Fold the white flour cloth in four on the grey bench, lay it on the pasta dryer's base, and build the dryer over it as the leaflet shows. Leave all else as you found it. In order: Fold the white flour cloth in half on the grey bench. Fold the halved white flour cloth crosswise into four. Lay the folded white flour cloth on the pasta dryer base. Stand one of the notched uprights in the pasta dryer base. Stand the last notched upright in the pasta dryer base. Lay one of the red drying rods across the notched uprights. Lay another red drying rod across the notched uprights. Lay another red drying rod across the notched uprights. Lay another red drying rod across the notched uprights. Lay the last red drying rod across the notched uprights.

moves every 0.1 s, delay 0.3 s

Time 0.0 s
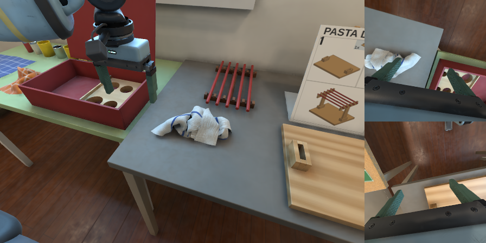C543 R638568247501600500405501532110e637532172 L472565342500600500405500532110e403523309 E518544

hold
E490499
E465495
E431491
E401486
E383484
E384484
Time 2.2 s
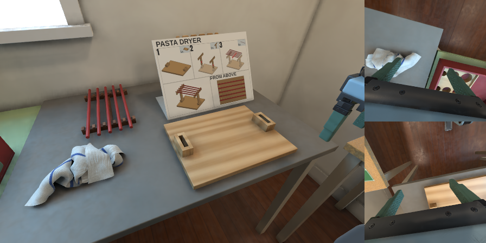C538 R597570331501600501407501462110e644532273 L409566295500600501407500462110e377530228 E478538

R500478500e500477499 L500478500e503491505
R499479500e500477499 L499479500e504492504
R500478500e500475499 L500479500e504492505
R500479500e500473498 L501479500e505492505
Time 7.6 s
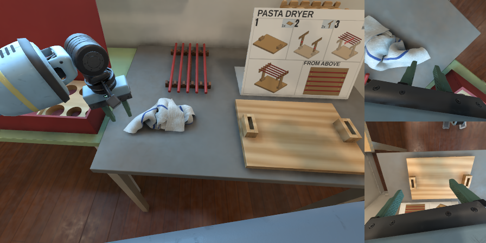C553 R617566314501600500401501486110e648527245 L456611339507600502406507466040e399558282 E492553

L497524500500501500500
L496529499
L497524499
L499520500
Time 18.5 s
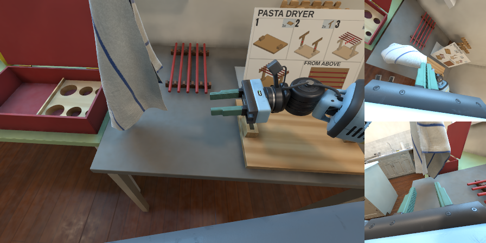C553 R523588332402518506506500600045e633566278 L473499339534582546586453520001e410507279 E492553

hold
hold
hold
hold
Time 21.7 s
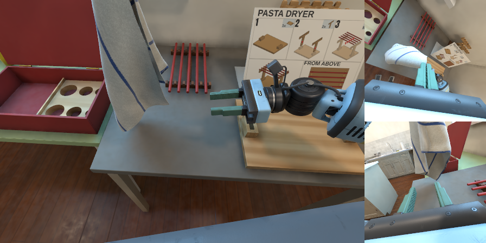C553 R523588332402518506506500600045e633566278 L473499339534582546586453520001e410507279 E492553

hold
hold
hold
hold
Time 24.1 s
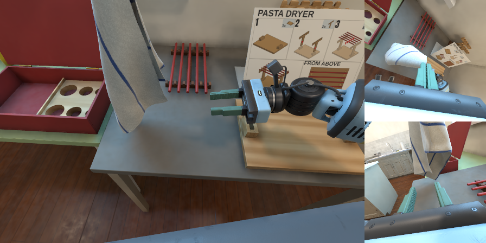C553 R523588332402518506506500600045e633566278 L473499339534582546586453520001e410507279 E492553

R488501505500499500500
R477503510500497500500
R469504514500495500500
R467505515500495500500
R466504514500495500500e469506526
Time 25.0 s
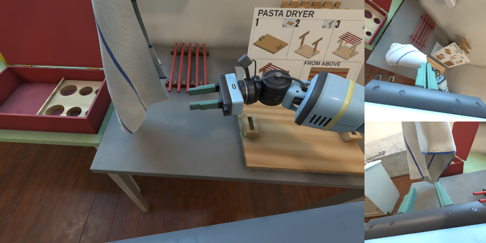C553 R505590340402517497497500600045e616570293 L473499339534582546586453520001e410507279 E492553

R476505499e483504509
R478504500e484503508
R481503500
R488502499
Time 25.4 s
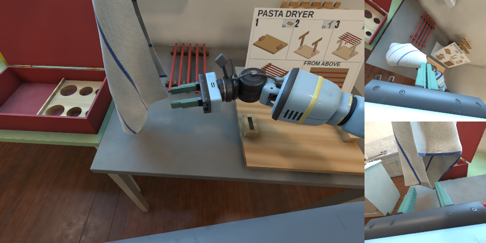C553 R494592341402517496496500600045e607572298 L473500339534582546586453520001e410507279 E492553

hold
hold
hold
hold
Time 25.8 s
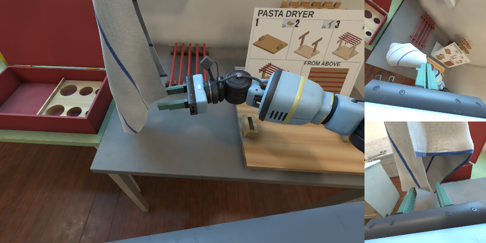C553 R487594341402517496496500600045e604573300 L473500339534582546586453520001e410507279 E492553

R500500500500500500460
R500500500500500500460
R500500500500500500461
hold
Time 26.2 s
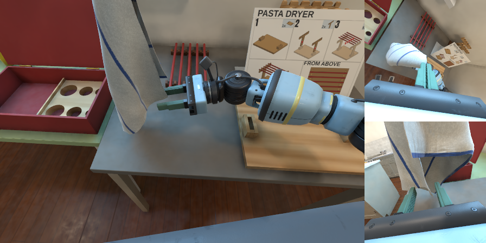C553 R487594341402517496496500600039e604573300 L473500339534582546586453520001e410507279 E492553

hold
hold
hold
hold
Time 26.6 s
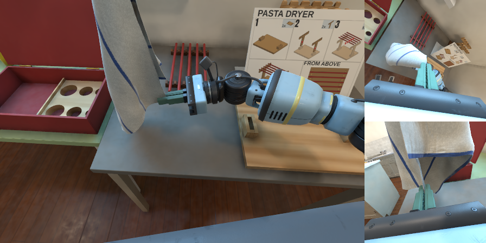C553 R487594341402517496496500600002e604573300 L473500339534582546586453520001e410507279 E492553

R510496494500500496500 L493504495498497499500
R520492487500501492500 L485508490496494497500
R525489484500501491500 L482509486495492496500
R525489482500500490500 L482510486495492497500
R528487480500501488500 L480514485494491496500
R531483478500501487500 L478517482493489495500
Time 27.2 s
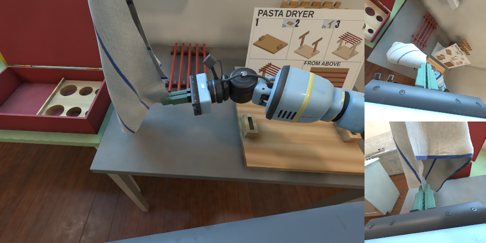C553 R492591337403524497497500600002e611564298 L469502337534583545583451527001e404510278 E492553

R533479475500501485500 L476521479492488495500e473513486
R534475473499501483500e522442479 L477524477491487494500e472514484
R533472472499501482500 L479527476491486494500
R532470471500501482500 L480529476491486494500
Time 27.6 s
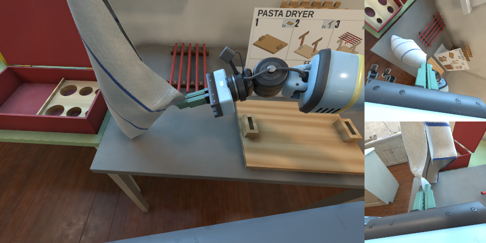C553 R505585328409541499499500600002e623545292 L460508329533584543575449543001e394515273 E492553

R530469471500501482500 L482532476490486494500
R528466471499501481500e513476476 L485533475490486494500
R525464471499501481500e507486484 L488534475490485493500
R522463472500501481500e504491491 L490535475491485493500
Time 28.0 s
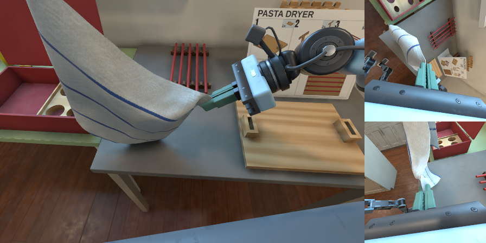C553 R519572316421562501502501600002e631525281 L451520319532587538559450564001e382523265 E492553

R519461471500501481500e497488498 L493538474490485494500
R516463474500502482500e492488505 L496539477491487494500
R511482493499501487500e491496511 L499535496494491496500
R507503514499500493500e491506514 L501532516496495498500
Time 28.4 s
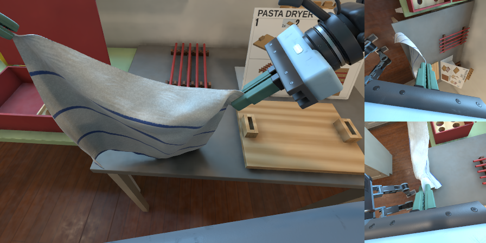C553 R529556304441581503505500600002e633520276 L446536308533588533538455581001e373532255 E492553

R504516530 L502529531498498499500
R502521537 L503524537
R501521538 L502521537e510506516
R501520538 L502520538
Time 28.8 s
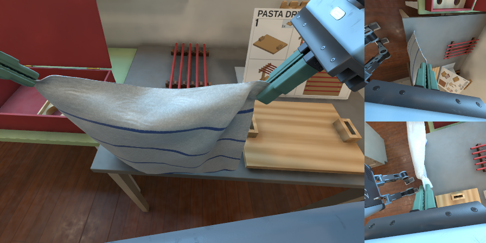C553 R534552304454589503506500600002e630521281 L446550309534589530525461588001e372538255 E492553

R502519538501500499500 L502519539500499501500
R503520539 L503520540
R502519539500500498500 L503519539499500502500
R502519539 L502520538499500502500
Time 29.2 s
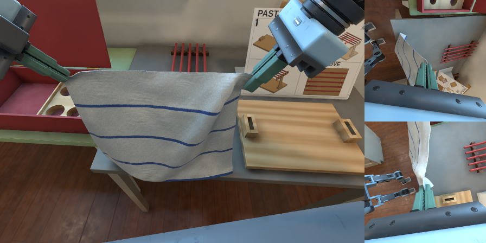C553 R534561320455589503506500600002e627525286 L447560326534589529525461589001e377542263 E492553

R502519538500501498500e485503514 L502519538499500502500
R502519538500501498500 L502519538499500502500e521502520
R501519538501500497500 L503520538499500502500
R502522537501500497500 L502520538499499502500
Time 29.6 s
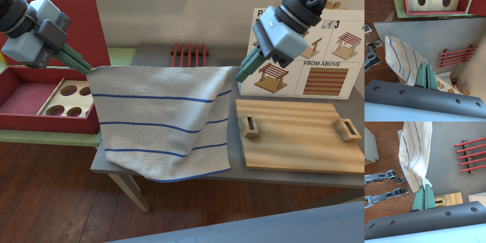C553 R536569337457590502506501600002e621528293 L448569342532591527526464590001e385545272 E492553

R502525536500500497500 L502524536499499503500
R502526534500500497500 L502525534499500503500
R501528532500501496500 L502528532498500503500
R501530530500501496500 L502529529497500503500
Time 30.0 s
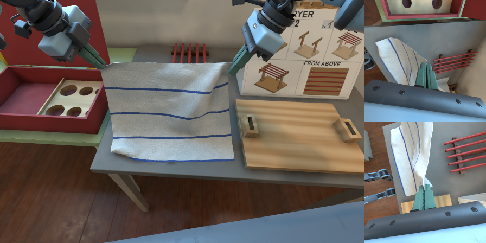C553 R537578353461592502506500600002e612531300 L449577359529592525527467591001e396546282 E492553

R501528524500500496500 L502527524498500504500
R501523517501500496500 L501522518498500503500
R501512509 L501512510
L500504503
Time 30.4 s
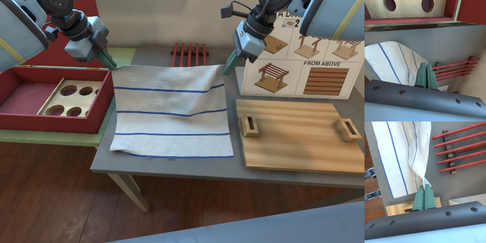C553 R537591367466594501506501600002e602537306 L450590372525594521529472592001e411549289 E492553

R500500500
hold
hold
hold
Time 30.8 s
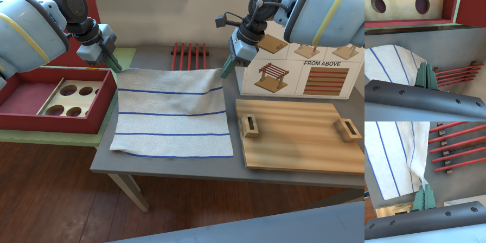C553 R538595370469595502506500600002e600538307 L450594376523595520529473592001e415550291 E492553

hold
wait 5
R500501508 L501502512507499499500
R500502515 L502504525513498497500
R500503517 L502505529515498496500
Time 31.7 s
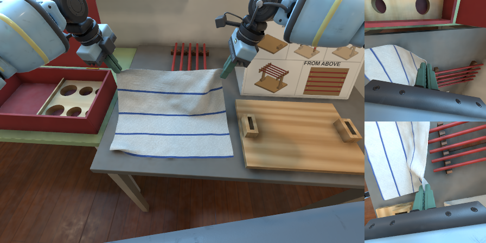C553 R538595370469595502506500600002e600538307 L450594375524595520529473592001e415550291 E492553

R500503516499501500500 L502503526514498497500e499505499
R500502509 L502502515509499498500
R501501503
R501500500501500500500 L500500500501500500500
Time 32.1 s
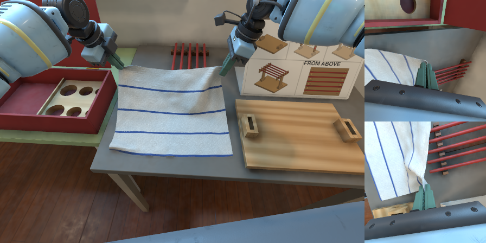C553 R538596376469595502506500600002e593540309 L450596385527589537525457587001e416553291 E492553

hold
hold
hold
hold
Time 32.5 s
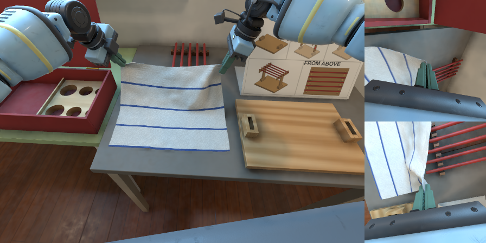C553 R538596377469595502507500600002e593540310 L451596388527587542525452584001e415553291 E492553

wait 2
R500503490502500497500 L499503484495500503500
R499507477505501494500e522488491 L498507467489500506500
R499509468508501493500 L497509457488500507500
R500510463508501493500 L496510454490501507500
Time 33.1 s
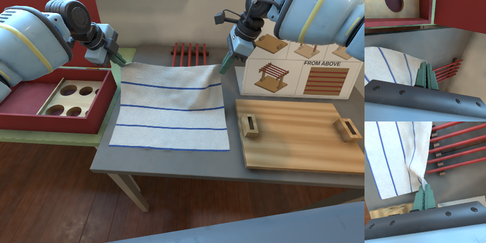C553 R538597376471596503507499600002e594540309 L451597385526588539525455585001e413553290 E492553

R501513461508501493500 L495513454495500507500
R500514459508501492500 L495515455500499506500e465504479
R500515459508501492500 L496516456503499505500e466504477
R500515460508501492500 L497516457503499504500
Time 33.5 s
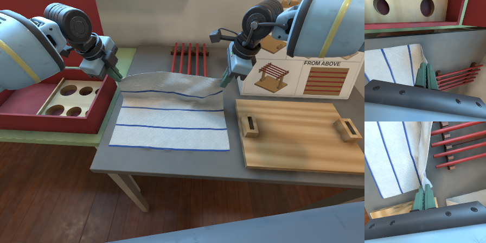C553 R538602361481597515508486599002e606534304 L449601366516595528529469590001e402554284 E492553

R500517462507502492500 L497518460503499504500
R499518465507502493500 L498519463503500504500
R499519468507501494500 L498519466503500504500
R499519472506501494500 L498519470502499504500
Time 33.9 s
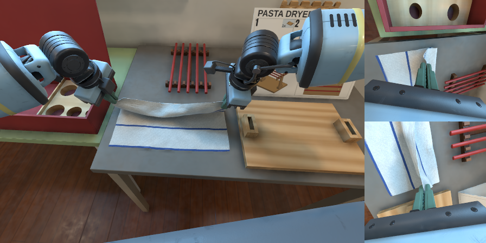C553 R538609344493596527507473596002e609532302 L448608348508594533530466589001e389557275 E492553

R499519476504501495500 L499520475502499503500
R499520479503501497500e490507506 L499520478
R499518481 L499518481
R499514484 L499514485
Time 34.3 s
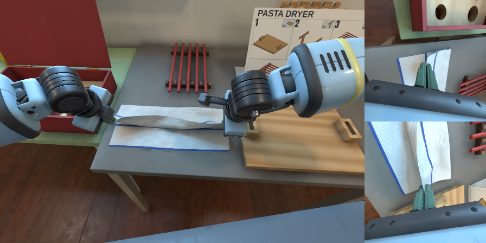C553 R537617332501593536506464593002e606535304 L447616335503593537531464588001e384561269 E492553

R500509490 L499508491
L500503497
hold
hold
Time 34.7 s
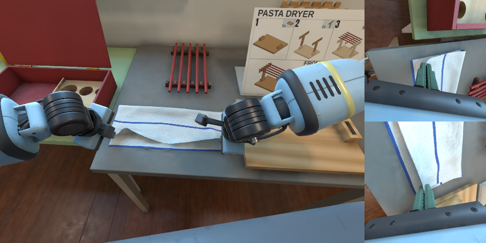C553 R537623325502593537506463593002e604538305 L446622329503593537531464588001e381563265 E492553

hold
R500500500500500500538 L500500500500500500538
hold
hold
hold
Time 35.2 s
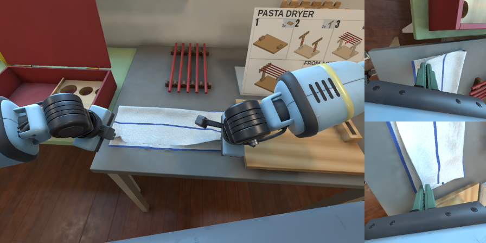C553 R537623325502593537506463593002e604538305 L447622329503593537531464588001e381564265 E492553

hold
hold
R500498498 L500499498
R499491488 L499491487e495492496
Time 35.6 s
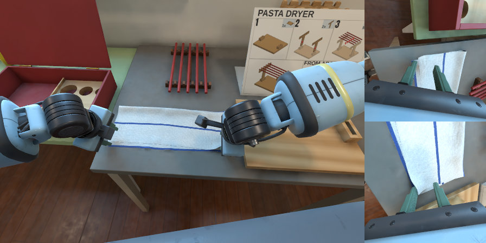C553 R537623325502593537506463593040e604538305 L447622329503593537531464588039e381564265 E492553

R499481478 L498481478
R498466481 L499465482
R495456491500501500500 L502456494499501501500
R478464500498507506500 L508464507494506501500
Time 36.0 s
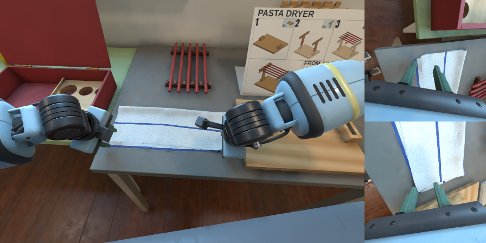C553 R536619320502593537506463593040e605536304 L446619323503593537531464588039e379561263 E492553

R460481503495514512500 L514481516489511501500
R448495505493518516500e470503514 L518495522486514501500
R443502505492519518500e467509514 L520503524485515502500
R442505505492520518500e467515513 L520506524485515502500
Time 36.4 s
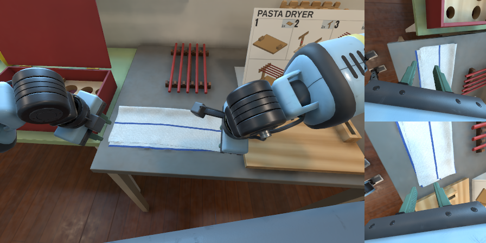C553 R527605318497594534519467592040e602531305 L449605325504595530539471587039e381554268 E492553

R443505505493520518500e469518511 L519505523485515502500
R443504506494520518500 L519504523485515501500
R448506505494518516500 L517507521486513501500
R459504505495514513500 L513503518490510501500
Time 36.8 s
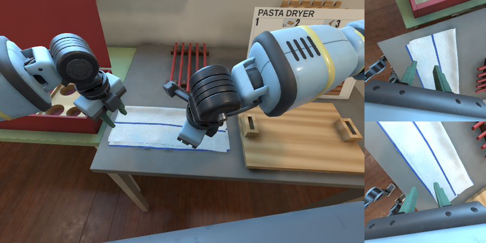C553 R502607321481595527552486585040e587536311 L458606336506600506559492580039e397553281 E492553

R472502504497510510500 L509501512494507501500
R486501502499505506500 L504501506497504501500
hold
R500500500500500500500 L500500500
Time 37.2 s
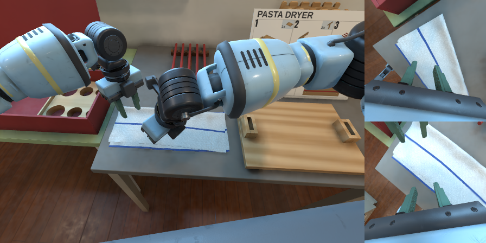C553 R485608323469592525570504572040e577544313 L464608343504599488571506570039e413554290 E492553

R500500500
R500500500
B500500499
B500502494
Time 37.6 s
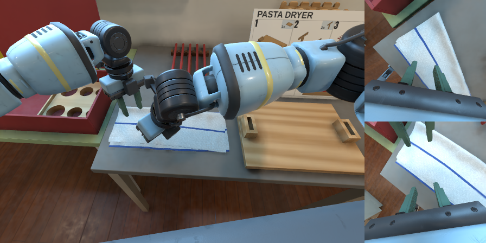C553 R483608323468591525570506571040e577545313 L464609343504599487572507569039e414554290 E492553

B501506485
B503511474
B504516462
B505520452
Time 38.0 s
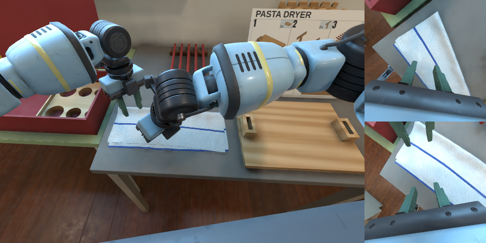C553 R483608323467591525570506571040e576545313 L464608343503599487572506569039e414554290 E492553

B505524444
B506527436
B507529431
B509530426
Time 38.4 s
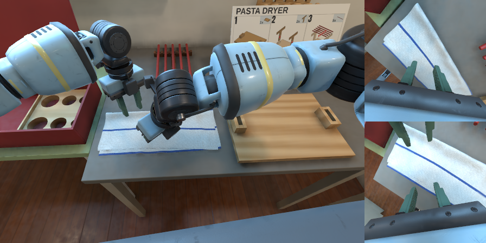C553 R483608323467591525570506571040e576545313 L464609343503599487572507569039e414554290 E492553

B509532422
B509532420
B509532421
B508531423
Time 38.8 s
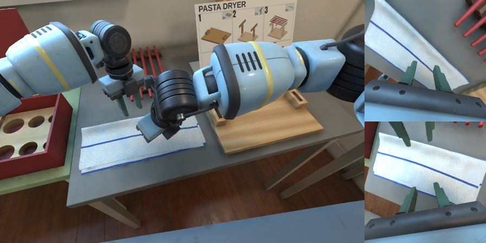C553 R483608323467591525570506571040e577545313 L464609343504599487572507569039e414554290 E492553

B508530427
B507528432
B507526437
B506523445
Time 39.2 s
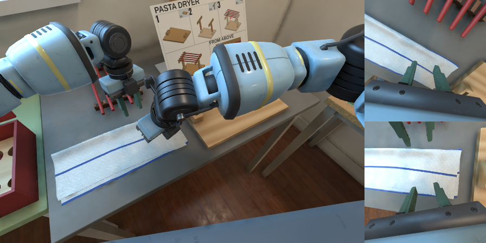C553 R484608323468591525570506571040e577545313 L464609343504599487572507569039e414554290 E492553

B504519454
B503515464
B502510474
B501506485
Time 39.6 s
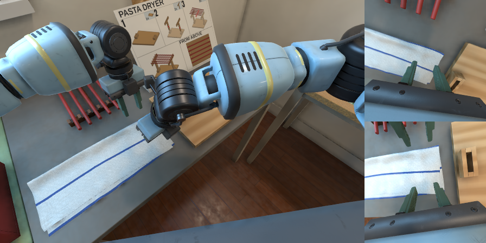C553 R484609323468591525570506571040e577545313 L464609343504599487572507569039e414554290 E492553

hold
hold
hold
hold
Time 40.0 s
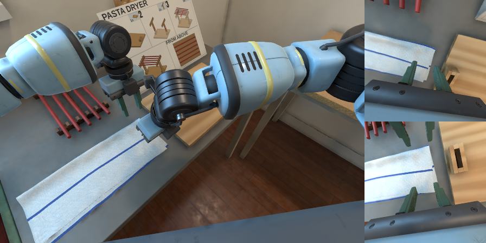C553 R484609323468591525570506571040e577545313 L464609343504599487572507569039e414554290 E492553

hold
R504511502500509500505 L501511502500500500505
R509522504500517500500 L503521504
R511529505500522500500 L504527504500501500500
R510528506500522500500 L504527504
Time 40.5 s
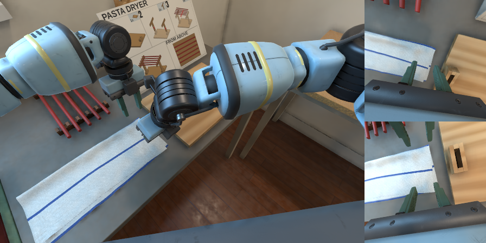C553 R484609323468591526571506570040e577546313 L464609343504599487572506569039e414554290 E492553

R507523505500515500500 L503524502
R503517504500507500500 L502520500
R499514504 L502517499500500499500
R497512504 L501516498
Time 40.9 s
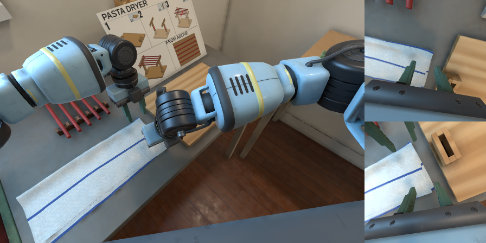C553 R488621325477591534589506545045e575554313 L466620345504599487573507568044e418560291 E492553

R498507503 L500509499
L500503500
hold
hold
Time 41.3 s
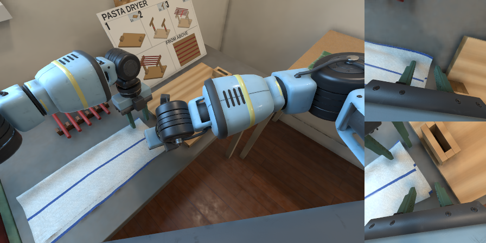C553 R488626327478591534591506542045e574557312 L466627344504599487573506569044e419564290 E492553

hold
R500501500 L500501500
R500502501 L500503499
R499503501 L500504499
R499503501 L500504499
R499503501 L500504500
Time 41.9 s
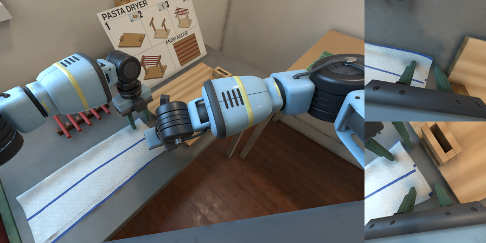C553 R488627327478591534591506542045e574558312 L466628345504599487573506569044e419564290 E492553

R499503502
hold
R500501501
hold
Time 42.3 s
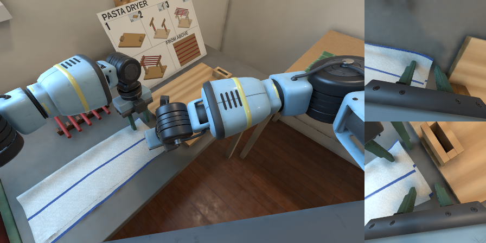C553 R487628328478591535591506542045e573559313 L466629345505599487573505569044e419564290 E492553

hold
R500501500
R500502501
R499503501
R499504501
L500504500
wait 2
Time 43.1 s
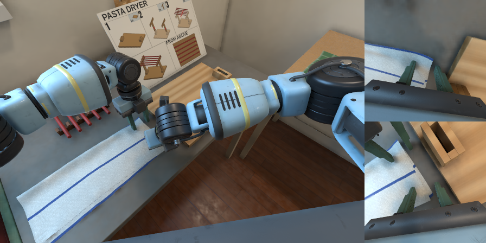C553 R487628328478591535591505542045e573559313 L466629345505599488573505569044e419564290 E492553

hold
R499503501500500501460 L500505500499500501460
R499503501500500501460 L500504500499500501460
R499503501499500501460 L499504499499500501460
R499503500499500500490
R501503500500500500493 L498504499
R501504500500500500494
